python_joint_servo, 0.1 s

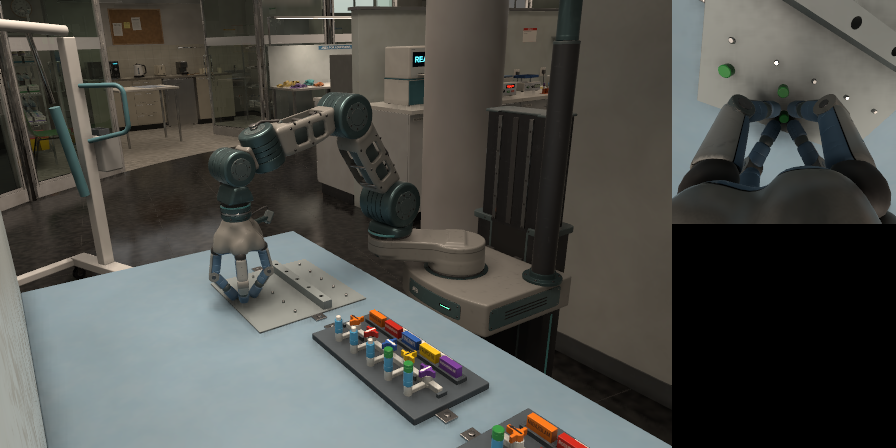R joints 43 -51 24 87 0 69 -63, 599 -49 22, 0 0 -100, 31 95 0, 19, tips 0 -19 157, 20 0 157, 0 19 157, -20 0 157. Torso joints 497. Base. Camera 928 916 502, -47 -82 -32, -86 51 -3
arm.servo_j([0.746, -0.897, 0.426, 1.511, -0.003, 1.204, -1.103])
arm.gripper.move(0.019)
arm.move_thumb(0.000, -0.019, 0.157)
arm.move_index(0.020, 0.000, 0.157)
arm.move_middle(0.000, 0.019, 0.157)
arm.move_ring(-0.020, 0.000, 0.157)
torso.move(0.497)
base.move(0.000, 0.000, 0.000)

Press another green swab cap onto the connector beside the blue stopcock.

arm.servo_j([0.747, -0.897, 0.428, 1.513, -0.003, 1.199, -1.103])
arm.gripper.move(0.010)
arm.move_thumb(0.000, -0.014, 0.157)
arm.move_index(0.015, 0.000, 0.157)
arm.move_middle(0.000, 0.015, 0.157)
arm.move_ring(-0.016, 0.000, 0.157)
